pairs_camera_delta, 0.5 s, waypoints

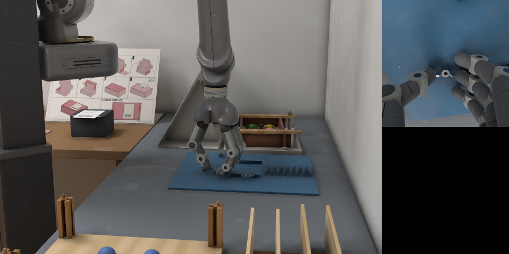R 65 96 1417, 1 97 23, 91 8 -40, 30, tips 0 -27 176, 30 23 178, 0 26 179, -30 23 178. Base. Camera 453, -1 -97 -23

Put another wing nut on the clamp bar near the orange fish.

position x=+33 y=-40 z=+19 rotation rx=+0.0 ry=-9.9 rz=-2.4 grip=-15 thumb thumb_x=+0 thumb_y=+4 thumb_z=-1 index index_x=+0 index_y=-1 index_z=+0 middle middle_x=+0 middle_y=-5 middle_z=-1 ring ring_x=+0 ring_y=-1 ring_z=+0 | base forward=+0 left=+0 turn_left=+0.0
